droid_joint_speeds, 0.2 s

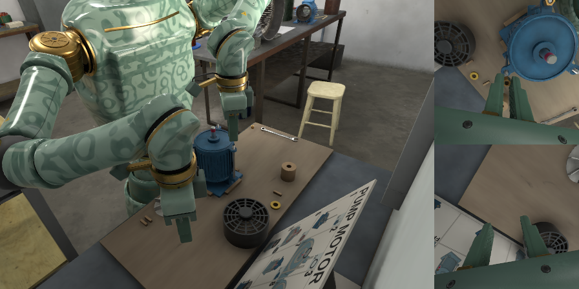R joints 76 45 -54 91 126 -139 41, 539 -302 153, -1 0 -100, -76 65 1, 39. L joints 126 -4 -116 81 146 -82 142, 468 -63 193, 0 0 -100, -71 71 0, 10. Torso joints 282. Base. Camera 802 -494 553, -54 60 -58, 77 64 -5

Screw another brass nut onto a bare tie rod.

[0.00, 0.00, 0.00, 0.01, 0.00, 0.00, 0.00, 0.65, -0.08, -0.01, -0.04, 0.03, -0.12, 0.10, 0.01, 0.92, 0.000, 0.000, 0.000, 0.00]
